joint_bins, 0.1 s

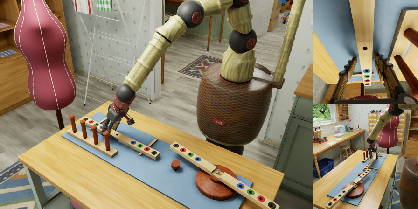R joints 33 21 75 46 -42 33 96, 512 -429 40, -3 -43 -90, 100 -7 1, 56. Torso joints 385. Camera 1309 325 875, -72 -44 -54, -52 85 0

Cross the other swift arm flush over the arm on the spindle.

128 128 128 128 128 128 128 38 128
